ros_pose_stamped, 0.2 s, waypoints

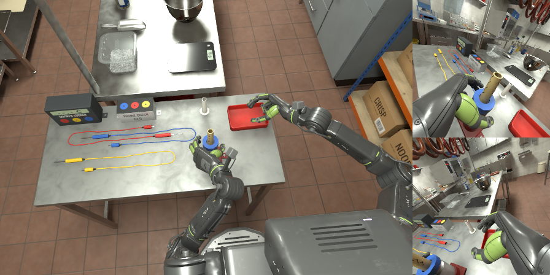R 544 -36 185, 1 83 -56, 100 -1 1, 45, tips 15 17 124, 24 77 126, 6 77 125, -10 40 66, -22 39 59. L 458 126 141, 76 -30 -58, -37 -93 -1, 71, tips 15 -4 124, 24 -90 126, 6 -89 125, -10 -41 62, -22 -40 56. Base. Camera 66 168 995, 44 -3 -90, -10 -99 -1
right_pose: {position: {x: 0.5437, y: -0.0359, z: 0.1847}, orientation: {x: -0.626, y: -0.623, z: -0.336, w: 0.327}}
right_gripper: {position: 0.0453}
right_thumb: {thumb_x: 0.0151, thumb_y: 0.0165, thumb_z: 0.1244}
right_index: {index_x: 0.0236, index_y: 0.0767, index_z: 0.1258}
right_middle: {middle_x: 0.0061, middle_y: 0.0770, middle_z: 0.1253}
right_ring: {ring_x: -0.0098, ring_y: 0.0401, ring_z: 0.0659}
right_little: {little_x: -0.0215, little_y: 0.0392, little_z: 0.0594}
left_pose: {position: {x: 0.4580, y: 0.1256, z: 0.1409}, orientation: {x: 0.874, y: -0.168, z: 0.448, w: 0.083}}
left_gripper: {position: 0.0711}
left_thumb: {thumb_x: 0.0146, thumb_y: -0.0036, thumb_z: 0.1243}
left_index: {index_x: 0.0238, index_y: -0.0904, index_z: 0.1256}
left_middle: {middle_x: 0.0061, middle_y: -0.0889, middle_z: 0.1251}
left_ring: {ring_x: -0.0096, ring_y: -0.0408, ring_z: 0.0623}
left_little: {little_x: -0.0216, little_y: -0.0399, little_z: 0.0561}
base: {forward: 0.0000, left: 0.0000, turn_left: 0.000}

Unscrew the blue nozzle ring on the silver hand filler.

right_pose: {position: {x: 0.5436, y: -0.0350, z: 0.1849}, orientation: {x: -0.627, y: -0.623, z: -0.335, w: 0.326}}
right_gripper: {position: 0.0452}
right_thumb: {thumb_x: 0.0153, thumb_y: 0.0168, thumb_z: 0.1245}
right_index: {index_x: 0.0236, index_y: 0.0768, index_z: 0.1258}
right_middle: {middle_x: 0.0060, middle_y: 0.0772, middle_z: 0.1254}
right_ring: {ring_x: -0.0098, ring_y: 0.0405, ring_z: 0.0659}
right_little: {little_x: -0.0212, little_y: 0.0396, little_z: 0.0593}
left_pose: {position: {x: 0.4581, y: 0.1280, z: 0.1400}, orientation: {x: 0.831, y: -0.321, z: 0.426, w: 0.161}}
left_gripper: {position: 0.0683}
left_thumb: {thumb_x: 0.0146, thumb_y: -0.0056, thumb_z: 0.1243}
left_index: {index_x: 0.0238, index_y: -0.0882, index_z: 0.1257}
left_middle: {middle_x: 0.0061, middle_y: -0.0882, middle_z: 0.1251}
left_ring: {ring_x: -0.0096, ring_y: -0.0408, ring_z: 0.0643}
left_little: {little_x: -0.0219, little_y: -0.0406, little_z: 0.0573}
base: {forward: -0.0001, left: 0.0000, turn_left: 0.000}
